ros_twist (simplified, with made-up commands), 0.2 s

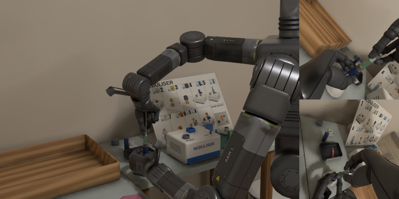R 483 -65 160, -1 1 -100, 11 -99 -2, 7, tips 15 35 125, 23 56 125, 6 58 125, -10 43 56, -22 41 51. L 482 -59 75, 16 -98 -10, -99 -16 0, 13, tips 15 -32 124, 25 -59 126, 7 -60 125, -10 -43 56, -22 -42 51. Base. Camera -38 1088 600, 38 -89 -25, -92 -38 -5

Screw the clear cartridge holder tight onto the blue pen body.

right_twist: {linear: {x: 0.001, y: 0.002, z: -0.001}, angular: {x: -0.01, y: -0.01, z: -0.10}}
right_gripper: {position: 0.009}
right_thumb: {thumb_x: -0.001, thumb_y: -0.044, thumb_z: 0.013}
right_index: {index_x: 0.003, index_y: 0.025, index_z: 0.007}
right_middle: {middle_x: 0.000, middle_y: 0.026, middle_z: 0.010}
right_ring: {ring_x: 0.000, ring_y: 0.000, ring_z: 0.000}
right_little: {little_x: 0.000, little_y: 0.000, little_z: 0.000}
left_twist: {linear: {x: 0.002, y: 0.001, z: -0.001}, angular: {x: 0.00, y: 0.00, z: 0.00}}
left_gripper: {position: 0.000}
left_thumb: {thumb_x: 0.000, thumb_y: 0.000, thumb_z: 0.000}
left_index: {index_x: 0.000, index_y: 0.000, index_z: 0.000}
left_middle: {middle_x: 0.000, middle_y: 0.000, middle_z: 0.000}
left_ring: {ring_x: 0.000, ring_y: 0.000, ring_z: 0.000}
left_little: {little_x: 0.000, little_y: 0.000, little_z: 0.000}
cmd_vel: {linear: {x: 0.000, y: 0.000}, angular: {z: 0.00}}
